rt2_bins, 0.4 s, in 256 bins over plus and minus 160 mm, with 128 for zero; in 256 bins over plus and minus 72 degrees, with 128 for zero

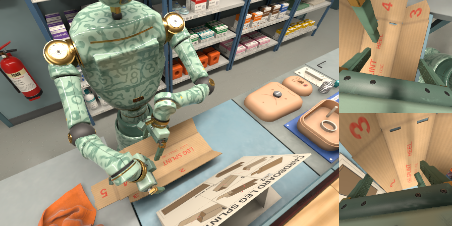R 560 -104 64, -11 42 -90, -99 -1 11, 110. L 448 -66 63, 11 -42 -90, -99 -1 -12, 110. Base. Camera 835 -177 722, -58 31 -75, 48 88 -2

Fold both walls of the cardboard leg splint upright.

0 126 128 131 128 130 128 0 131 129 131 128 127 128 0 128 128 128
